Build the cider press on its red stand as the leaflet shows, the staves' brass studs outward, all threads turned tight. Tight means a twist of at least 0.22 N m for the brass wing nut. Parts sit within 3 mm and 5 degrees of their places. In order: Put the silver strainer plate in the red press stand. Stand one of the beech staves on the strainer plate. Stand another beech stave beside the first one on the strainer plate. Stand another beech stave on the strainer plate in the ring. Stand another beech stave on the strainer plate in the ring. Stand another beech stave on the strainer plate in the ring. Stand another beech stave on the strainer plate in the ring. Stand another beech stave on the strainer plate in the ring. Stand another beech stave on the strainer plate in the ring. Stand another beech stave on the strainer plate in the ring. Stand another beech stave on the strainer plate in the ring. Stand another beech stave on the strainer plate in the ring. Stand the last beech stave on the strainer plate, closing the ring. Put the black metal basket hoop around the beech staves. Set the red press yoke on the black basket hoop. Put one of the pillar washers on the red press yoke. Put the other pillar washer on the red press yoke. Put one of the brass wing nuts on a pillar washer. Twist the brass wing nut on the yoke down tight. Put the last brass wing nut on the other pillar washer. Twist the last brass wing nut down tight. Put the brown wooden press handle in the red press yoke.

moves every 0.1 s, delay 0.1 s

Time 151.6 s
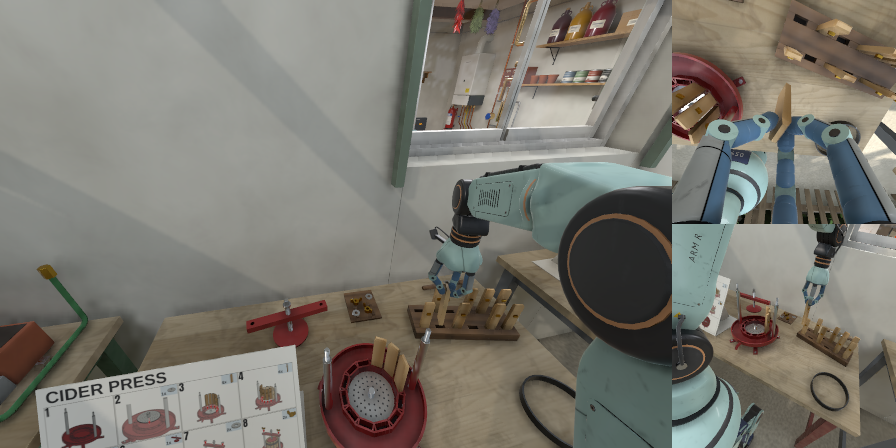C530 R566606353502600498600498500004t500485647i506506645m494506644e552519272

R442502495498453502500
R442504494499452502500
R445506490499453502500
R448507487499453502500
R453510483499453502500
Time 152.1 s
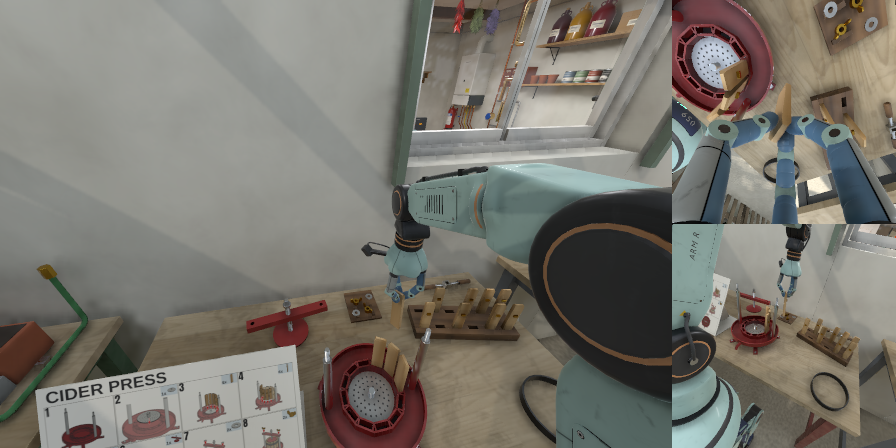C530 R536608349502600497563501577004t500485647i506506645m494506644e546518270

R459514479498453502500
R471517476498458502500
R481519474499464502500
R490517478499473502500
R497513485499483502500
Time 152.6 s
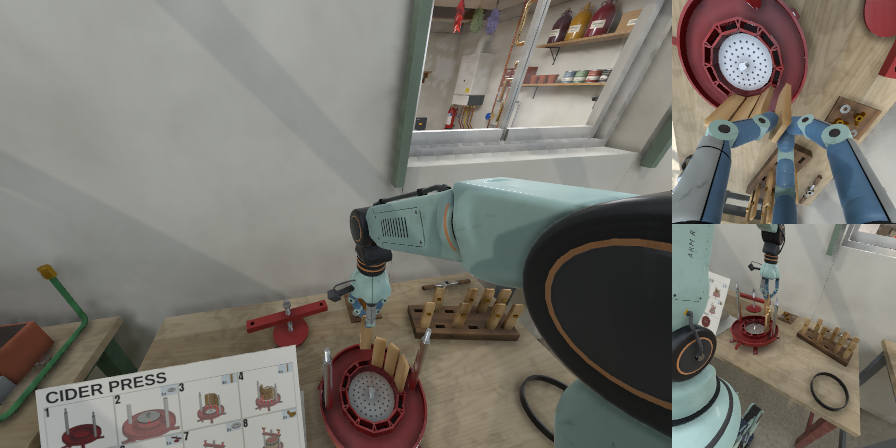C530 R519617337502600496491504600004t500485647i506506645m494506644e544517265

R499508493499492501500
R500503498
hold
hold
R501501500
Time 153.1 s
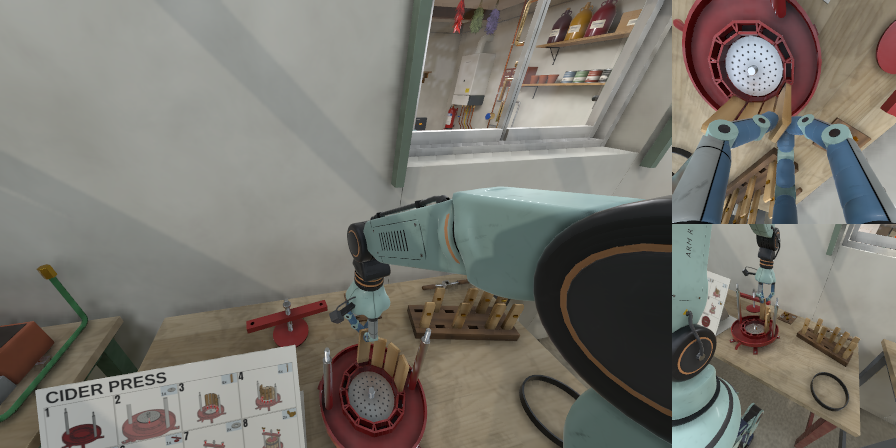C530 R519620334501600495480505598004t500485647i506506645m494506644e544517265

R502503501
R502504502499500499500
R502505502
R500505501499501500500
R500505500
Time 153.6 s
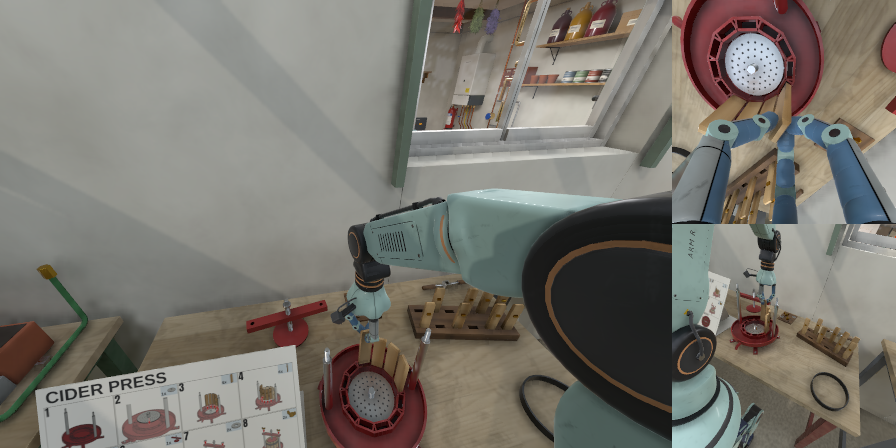C530 R519622335502600494481506598004t500485647i506506645m494506644e543517267

R500506500500500500500
R500506500
R500506500
R500506499
R500506499
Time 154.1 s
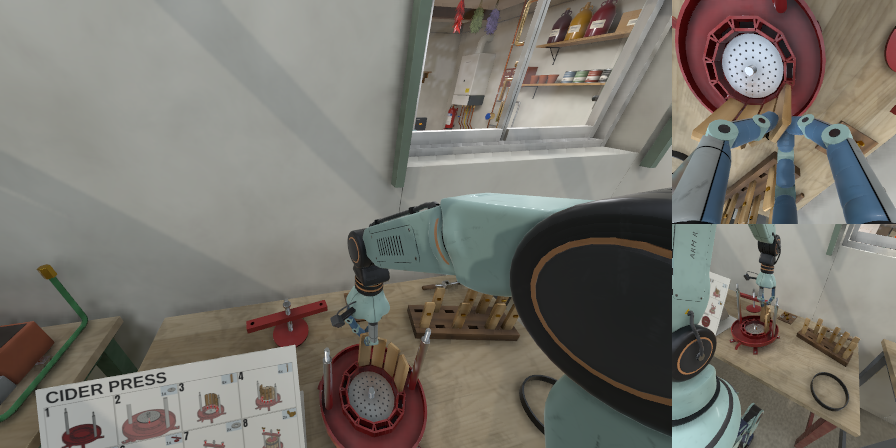C530 R519625335502600494481506598004t500485647i506506645m494506644e543518268

R500505500
R500505500
R500506500
R500506499
R500505500501500500500
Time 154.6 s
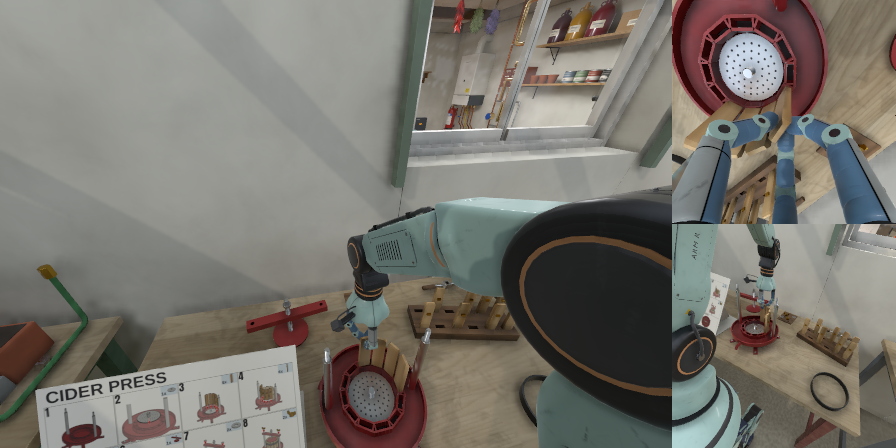C530 R519628335502600494481506598004t500485647i506506645m495506644e542519270

R500504500
R500500500
hold
hold
hold
